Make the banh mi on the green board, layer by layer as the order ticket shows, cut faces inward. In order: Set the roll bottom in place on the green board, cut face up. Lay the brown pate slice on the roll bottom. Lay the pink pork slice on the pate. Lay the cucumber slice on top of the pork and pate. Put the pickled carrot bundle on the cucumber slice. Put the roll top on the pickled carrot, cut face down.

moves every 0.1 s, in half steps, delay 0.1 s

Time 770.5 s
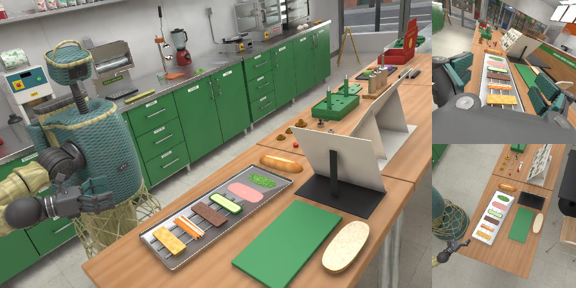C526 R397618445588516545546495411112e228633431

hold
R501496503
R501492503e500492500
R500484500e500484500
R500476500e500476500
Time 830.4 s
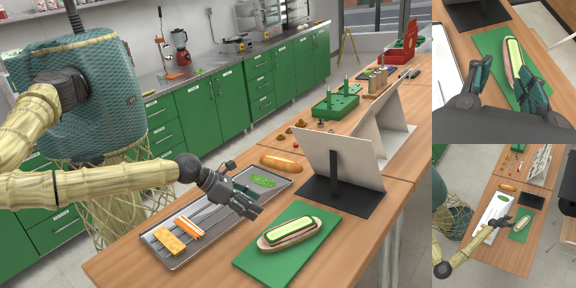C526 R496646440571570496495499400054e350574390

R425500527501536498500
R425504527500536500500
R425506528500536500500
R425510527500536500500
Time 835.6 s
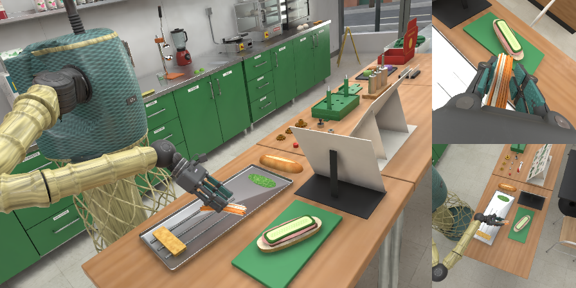C526 R483643444569570481474499404035e345575390

R581502474500462500500e531486499
R583504475502462501500e542484500
R583506475502462501500e555478502
R582508472500464500500e563474503
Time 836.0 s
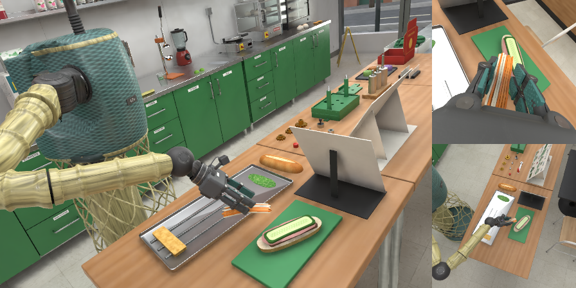C526 R501643439571570502502500400035e354571390

R581510474500466500500e570476507
R578514475500468500500e571482509
R573518477500472500500e567494512
R558522481500478500500
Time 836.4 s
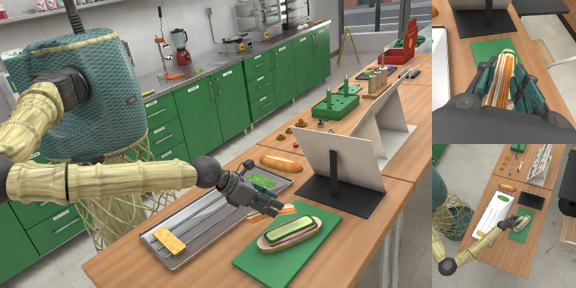C526 R518646433569570520527500404035e370567392

R537522487500486500500
R519516493
hold
R499500502
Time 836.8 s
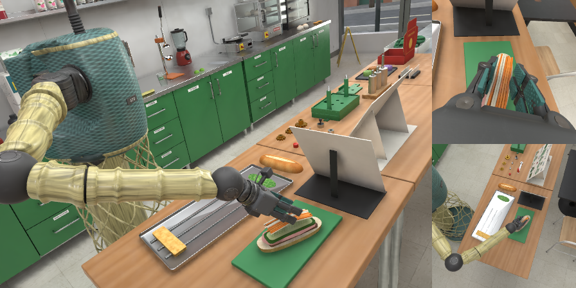C526 R526649430567570526536500407035e375569393

hold
hold
hold
R500516500
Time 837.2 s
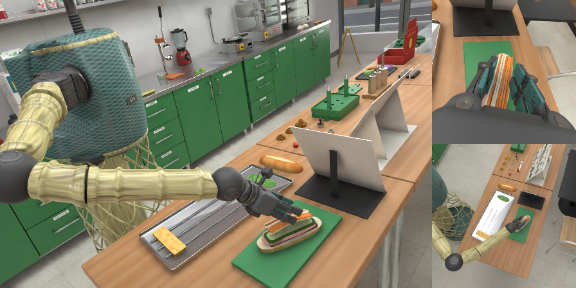C526 R526650430567570526536500407035e375569393

R500530500497498501500
R499532502
R499524502500500500518
R499512502
